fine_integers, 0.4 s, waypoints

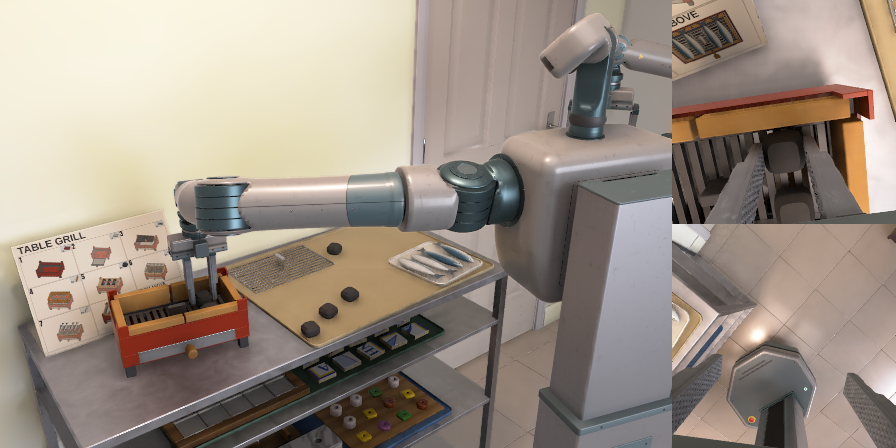R 394 -330 370, 0 0 -100, -64 -77 0, 128. L 493 683 94, 0 0 -100, 11 -99 0, 40. Base. Camera -904 812 873, 87 -29 -40, -32 -95 -1
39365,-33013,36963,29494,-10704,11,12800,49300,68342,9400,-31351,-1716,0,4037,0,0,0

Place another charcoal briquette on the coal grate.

39341,-32984,36984,29498,-10704,12,12800,49345,68117,9347,-31366,-1718,-11,3032,5,0,-6
